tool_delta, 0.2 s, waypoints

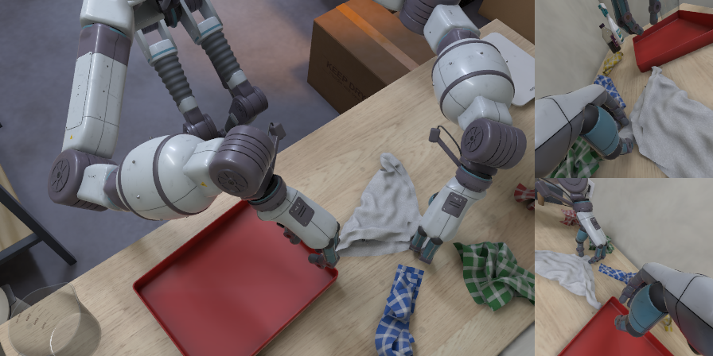R 72 810 326, 1 100 0, 84 0 -54, 27, tips 22 34 153, 30 81 154, 6 82 154. L 332 920 384, 0 100 -1, 50 1 87, 28, tips 21 -32 153, 29 -80 155, 6 -81 155. Base. Camera 1790, 0 87 50, 100 0 0

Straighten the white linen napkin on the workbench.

R500501501500500500501t500499500i500500500m500500500 L499499505500500500491t500495500i500506500m500505500 B500500500
